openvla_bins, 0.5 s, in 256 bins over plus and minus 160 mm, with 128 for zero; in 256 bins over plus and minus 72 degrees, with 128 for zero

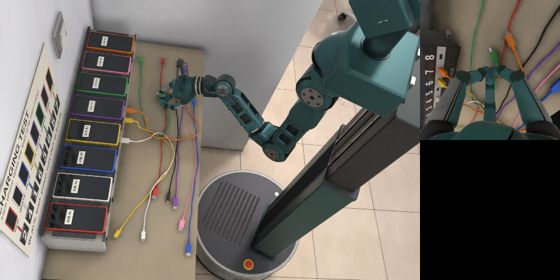R -158 -139 1412, -66 28 70, 73 44 52, 0, tips 0 -7 153, 7 4 153, -7 4 153. Base. Camera 1228, 17 -47 -87

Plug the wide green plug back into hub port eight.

120 120 127 134 109 150 27 128 118 129 136 133 130 119 133 129 128 128 128
